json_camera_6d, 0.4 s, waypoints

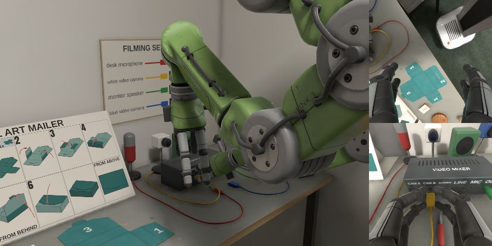R 60 167 1164, -58 38 72, 73 -17 67, 8, tips 19 -12 147, 18 12 147, -18 16 148, -18 -16 148. L 15 87 754, 8 94 33, 14 32 -94, 126, tips 18 74 147, 18 -74 147, -18 -74 147, -18 74 147. Base. Camera 507, 0 -97 -24
{"right": {"position": [0.060, 0.167, 1.164], "rotation": [-0.372, -0.911, 0.177, 0.725, -0.166, 0.668], "gripper": 0.008, "thumb": [0.019, -0.012, 0.147], "index": [0.018, 0.012, 0.147], "middle": [-0.018, 0.016, 0.148], "ring": [-0.018, -0.016, 0.148]}, "left": {"position": [0.015, 0.087, 0.754], "rotation": [0.987, -0.122, 0.101, 0.135, 0.320, -0.938], "gripper": 0.126, "thumb": [0.018, 0.074, 0.147], "index": [0.018, -0.074, 0.147], "middle": [-0.018, -0.074, 0.147], "ring": [-0.018, 0.074, 0.147]}, "base": [0.000, 0.000, 0.000]}

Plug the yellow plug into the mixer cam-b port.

{"right": {"position": [0.056, 0.166, 1.166], "rotation": [-0.376, -0.910, 0.177, 0.725, -0.169, 0.668], "gripper": 0.008, "thumb": [0.019, -0.012, 0.147], "index": [0.018, 0.012, 0.146], "middle": [-0.018, -0.002, 0.141], "ring": [-0.018, 0.002, 0.140]}, "left": {"position": [0.015, 0.087, 0.754], "rotation": [0.987, -0.122, 0.101, 0.135, 0.321, -0.937], "gripper": 0.126, "thumb": [0.018, 0.074, 0.147], "index": [0.018, -0.074, 0.147], "middle": [-0.018, -0.074, 0.147], "ring": [-0.018, 0.074, 0.147]}, "base": [0.000, 0.000, 0.000]}
